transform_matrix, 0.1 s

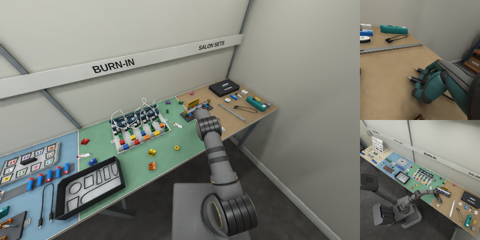R 635 -102 3, 51 -19 -84, -35 -94 0, 1, tips 15 28 90, 16 48 91, 6 36 57. Base. Head 0 48. Camera 19 159 698, 67 0 -74, 0 -100 0
matrix: 0.786 -0.350 0.509 0.635 -0.293 -0.937 -0.192 -0.102 0.544 0.002 -0.839 0.003; gripper: 0.001; thumb: 0.015 0.028 0.090; index: 0.016 0.048 0.091; middle: 0.006 0.036 0.057
base: 0.000 0.000 0.000
head: 0.000 0.839

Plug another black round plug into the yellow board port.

matrix: 0.794 -0.342 0.503 0.635 -0.290 -0.940 -0.181 -0.102 0.534 -0.002 -0.845 0.038; gripper: 0.000; thumb: 0.016 0.034 0.087; index: 0.017 0.042 0.088; middle: 0.006 0.036 0.055
